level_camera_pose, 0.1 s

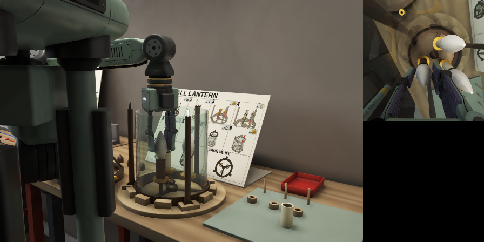R -55 211 846, 0 100 0, 85 0 52, 40. Base. Camera 367, 0 18 98, 100 0 0
R486553462500600500585500552040 B500500500

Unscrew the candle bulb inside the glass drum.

R486553462500600500591500541048
